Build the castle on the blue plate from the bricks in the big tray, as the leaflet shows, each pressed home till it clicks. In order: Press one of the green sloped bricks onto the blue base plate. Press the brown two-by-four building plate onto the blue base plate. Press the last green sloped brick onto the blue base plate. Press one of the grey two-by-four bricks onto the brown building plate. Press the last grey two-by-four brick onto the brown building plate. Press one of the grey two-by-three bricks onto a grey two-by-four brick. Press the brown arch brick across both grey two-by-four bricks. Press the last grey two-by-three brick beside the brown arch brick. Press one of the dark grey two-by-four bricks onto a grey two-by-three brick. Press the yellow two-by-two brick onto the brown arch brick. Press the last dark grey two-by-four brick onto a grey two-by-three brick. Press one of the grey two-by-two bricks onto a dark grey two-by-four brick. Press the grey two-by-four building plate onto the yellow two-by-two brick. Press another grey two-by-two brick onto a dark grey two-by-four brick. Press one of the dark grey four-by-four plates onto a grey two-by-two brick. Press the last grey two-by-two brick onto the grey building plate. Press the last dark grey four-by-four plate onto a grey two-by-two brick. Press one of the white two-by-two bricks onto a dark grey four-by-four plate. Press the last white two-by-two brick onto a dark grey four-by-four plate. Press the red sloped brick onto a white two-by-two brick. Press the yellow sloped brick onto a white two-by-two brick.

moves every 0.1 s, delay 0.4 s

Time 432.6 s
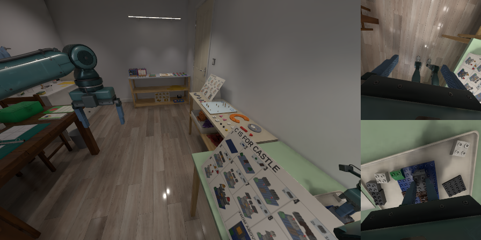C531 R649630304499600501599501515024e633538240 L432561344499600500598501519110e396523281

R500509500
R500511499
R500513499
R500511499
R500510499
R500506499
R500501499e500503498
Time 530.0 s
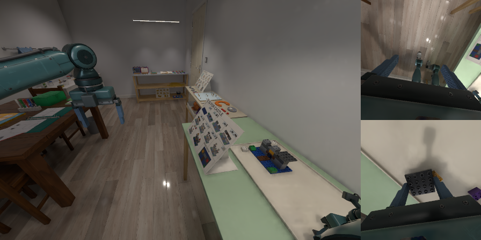C531 R617632283500600500596500471063e630522233 L432561344499600500598501519110e396523281

B567500499
B565499499
B562499500
B560500500
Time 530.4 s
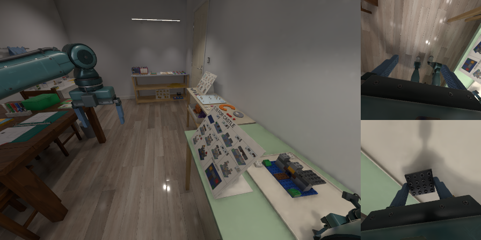C531 R617632283500600500596500471063e629522233 L432561344499600500598501519110e396523281

B555500499
B549500499
B543500500
B536500500
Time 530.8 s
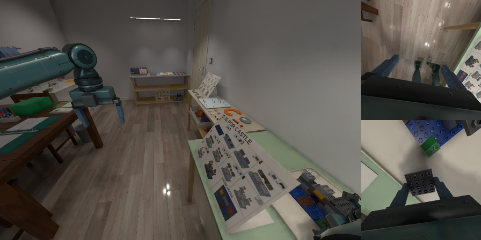C531 R617632283500600500596500471063e630522233 L432561344499600500598501519110e396523281

B529499500
B522499500
B515500500
hold
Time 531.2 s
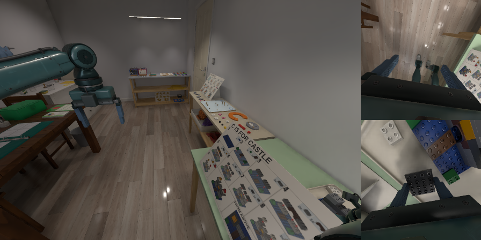C531 R617632283500600500596500471063e630522233 L432561344499600499598501519110e396523281

hold
hold
hold
hold
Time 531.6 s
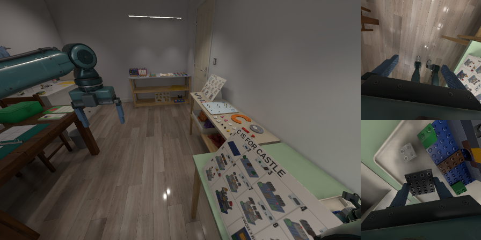C531 R617632283500600500596500471063e629522233 L432561344499600499598501519110e396523280

hold
hold
R501493500500499500500
R502484501
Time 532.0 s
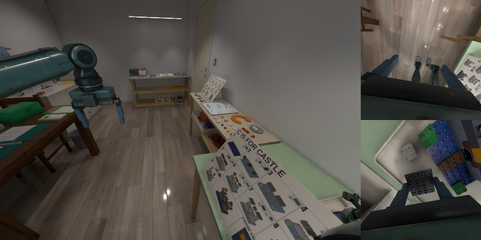C531 R617632283500600500596500471063e629522233 L432561344499600500598501519110e396523281

R505475503500497500500
R510470506500494500500
R520471512500491500500
R530475517500489500500e499502495
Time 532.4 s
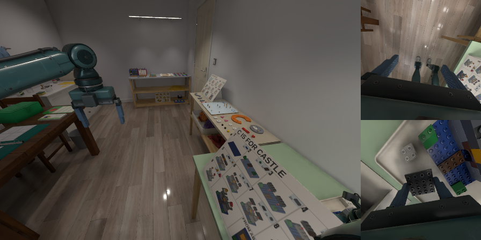C531 R618631283500600501596500472063e629521233 L432561344499600500598501519110e396523281

R537481520499487500500e504509502
R540488523500485500500e507512510
R540493523500485499500e508513515
R538496522500486499500e508516516
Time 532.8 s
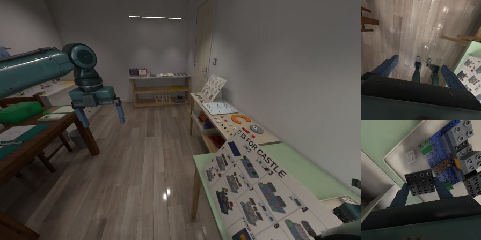C531 R623619287500600501598500480063e627517228 L432561344499600500598501519110e396523281

R530501516500489499500e506513515
R518507510500493499500
R509510505500496499500
R503509502
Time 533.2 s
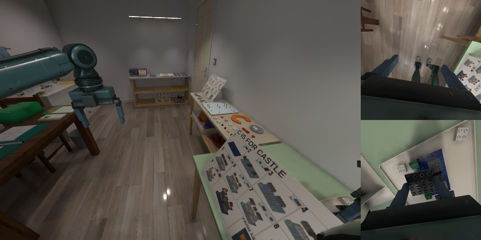C531 R640613296500600500600500502063e629522231 L432561344499600500598501519110e396523281

R501506500
hold
hold
hold
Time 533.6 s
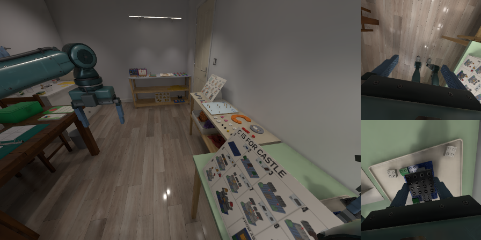C531 R649615302500600500599500514063e631526236 L432561344499600500598501519110e396523281

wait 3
R500505498501500501500
R501509497
R501507499501500501500
R500505500500500501500
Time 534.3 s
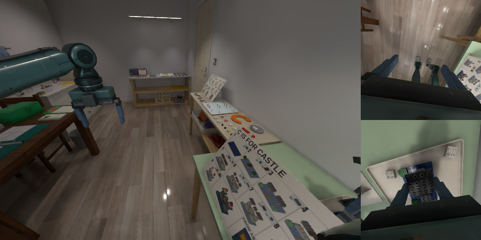C531 R649616302500600500599500514063e631527237 L432561344499600500598501519110e396523281

hold
hold
hold
hold
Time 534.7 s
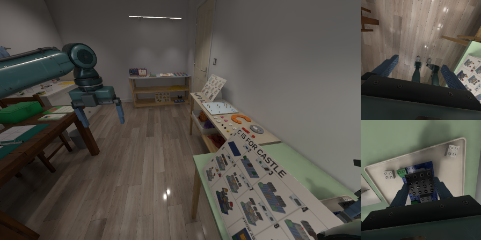C531 R649619301499600501599501514063e631527237 L432561344499600500598501519110e396523281

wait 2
R501502501
R501504501
R500508500
R500509500
R500510500
hold
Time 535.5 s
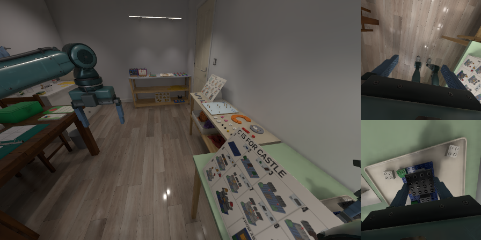C531 R649619301499600501599501514063e632527238 L432561344499600500598501519110e396523281

R500508500
R500505500
R500501500
hold
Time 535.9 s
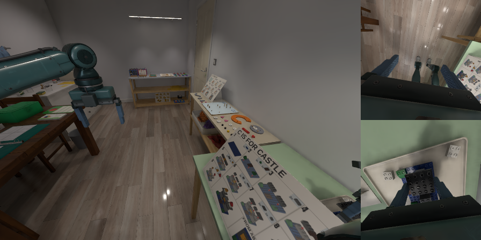C531 R650620301499600501599501514063e632528239 L432561345500600500598500519110e397523281

hold
hold
hold
R500500500500499500510
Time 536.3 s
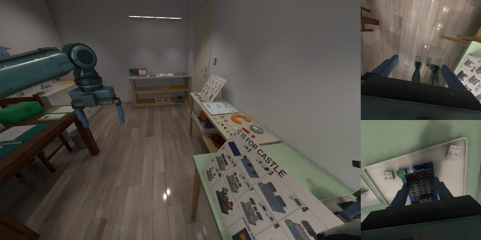C531 R649620301499600501599501514063e632528238 L432561344499600500598501519110e396523281

R500500500500500500509
R500501500500500500500
hold
R500497500
R500490500499500499500
R498484499
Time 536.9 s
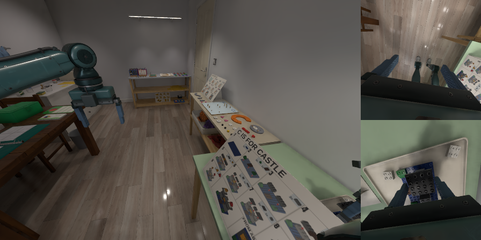C531 R649620301499600501599501514072e632528238 L432561344499600500598501519110e396523281

R495479499500502500500
R488480501500503500500
R479486501500504500500
R469496501500505500500e499499496
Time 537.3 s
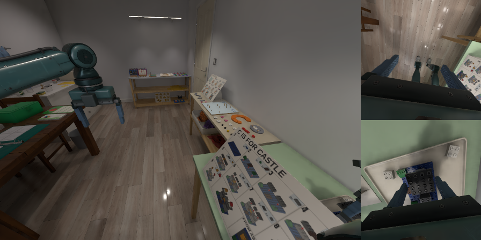C531 R649618301499600501599500514072e631527237 L432561344499600500598501519110e396523281

R462506502500506501500
R459514502500507501500
R461520501500507500500
R467526501500506500500
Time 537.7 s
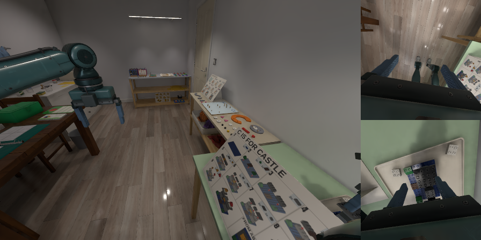C531 R644611301500600500599500510072e630523234 L432561344499600500598501519110e396523281

R477531501500505501500
R486531501500503501500
R494526500
R498519500500501500500
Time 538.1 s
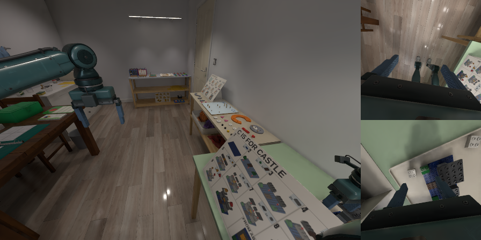C531 R625617301500600500600500499072e631525238 L432561344499600500598501519110e396523281

R499513500
R500508500
hold
hold
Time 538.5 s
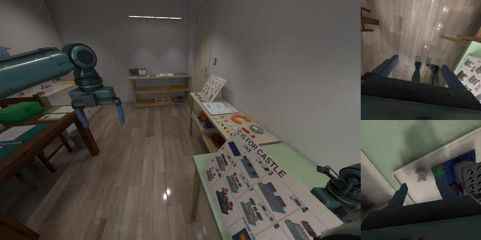C531 R619630302499600500600501495072e632529244 L432561344499600500598501519110e396523281

hold
hold
hold
R500500500500500500474
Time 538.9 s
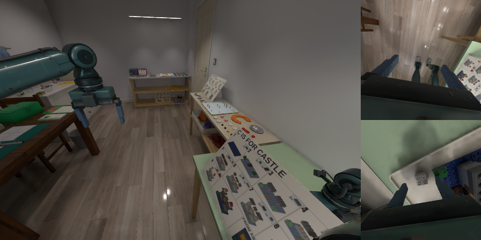C531 R619633302499600500600501494072e632530245 L432561344499600500598501519110e396523281

hold
hold
hold
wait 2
R500504500
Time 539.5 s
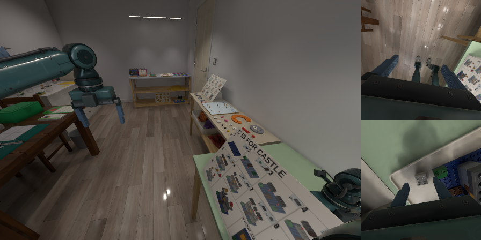C531 R619633302499600500600501494057e632530245 L432561344499600500598501519110e396523281

R501510500
R502512500500499499500
R501510500
R500507500
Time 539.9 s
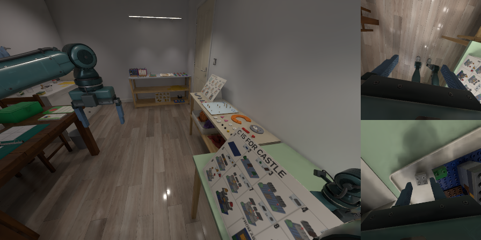C531 R619633302499600500600501494046e632530245 L432561344499600500598501519110e396523281

R500504500
R500502500
hold
hold
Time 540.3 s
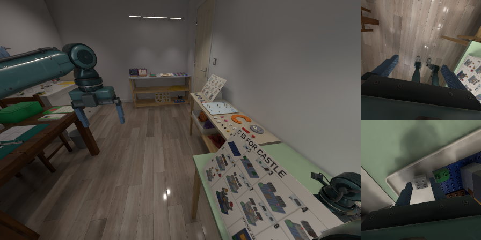C531 R620638302500600500600500495046e633531248 L432561344499600500598501519110e396523281

R500500500500500500460
R500500500500500500460
R500500500500500500460
hold
R500499500
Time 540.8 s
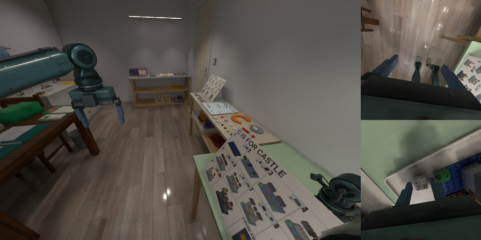C531 R620638302500600500600500495046e633532248 L432561344499600500598501519110e396523281

R500492500
R500483500
R504472500500499500500e498490483
R508463500500498500500
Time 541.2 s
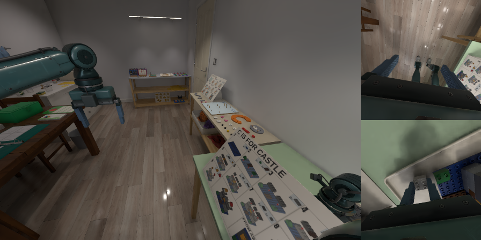C531 R620639302500600500600500495030e633532248 L432561344499600500598501519110e396523281

R518459499500496500500
R528458499500494500500
R537463499499493500500
R542470499499493500500e498498487
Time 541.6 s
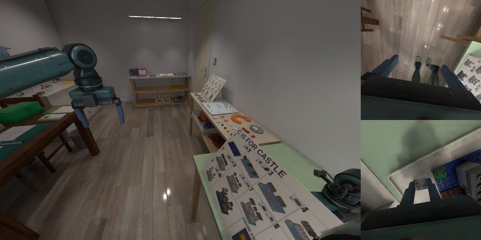C531 R621629302501600500600499496030e632527241 L432561344499600500598501519110e396523281

R542479499500493500500
R539488498500493500500
R527502499500495500500
R514513500
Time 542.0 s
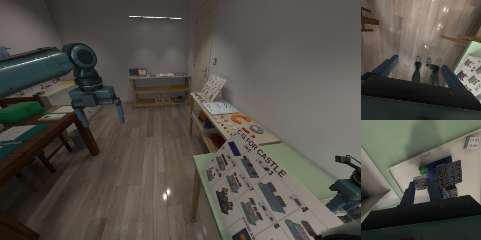C531 R632613301501600500600499504030e630523235 L432561344499600500598501519110e396523281

R505515500500499499500
R502511500
R500506500
hold
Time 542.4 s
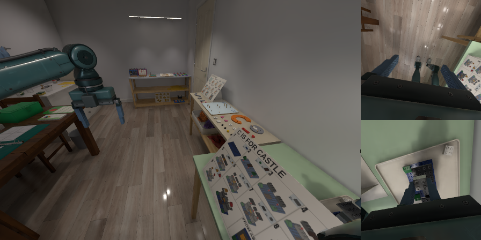C531 R649609301499600500599501514030e631525235 L432561344499600500598501519110e396523281

hold
hold
hold
hold
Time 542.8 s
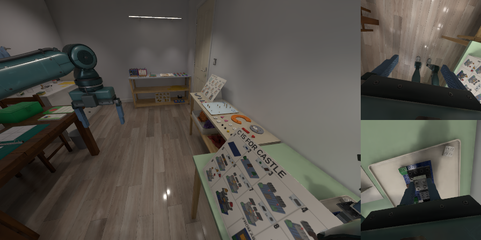C531 R649613301500600500599500514030e631526236 L432561344499600500598501519110e396523281

hold
R500503499500500501500
R500507499
R500507500499500501500
R500504500
R500502500500500500500
hold
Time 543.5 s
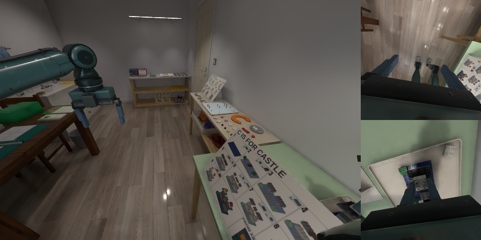C531 R649614301499600500599501514030e631526236 L432561344499600500598501519110e396523281

hold
hold
hold
R500504499
R500507499
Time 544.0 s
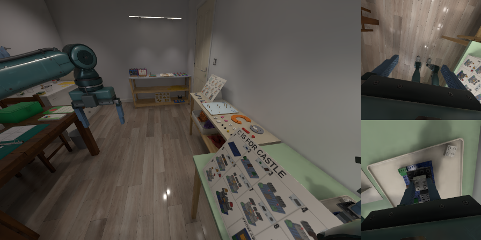C531 R649616301499600500599501514030e631526237 L432561344499600500598501519110e396523281

R500509499
R500510499
R500509499
R500508499
R500505499
R500501499
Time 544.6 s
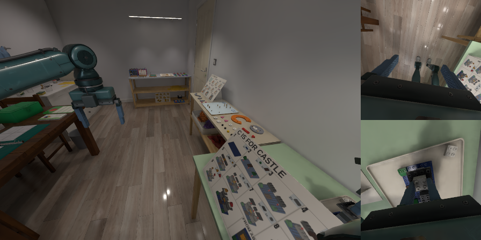C531 R650617301499600500599501514030e632527237 L432561344500600500598500519110e396523281

hold
hold
hold
hold
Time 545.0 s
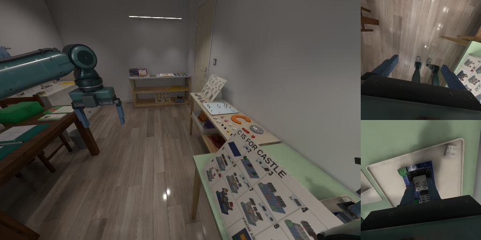C531 R649616301499600500599501514030e631526237 L432561344500600500598501519110e396523281

R500501499499500500510
hold
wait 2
R500495501
R500489501501500499500
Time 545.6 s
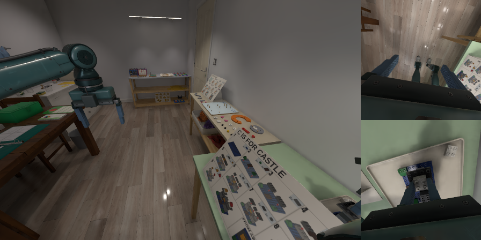C531 R649616301499600500599501514031e631526237 L432561344499600500598501519110e396523281

R503484502501501499500
R508483505500504500500
R518490512500508500500
R531502520500512500500e506518522
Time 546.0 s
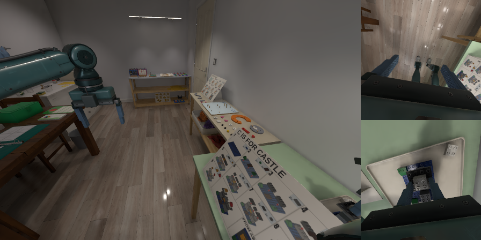C531 R649615301499600499599501514040e631526236 L432561344499600500598501519110e396523281

R538512524500515500500
R540519526500516500500
R535526522500514499500
R527534516500511499500
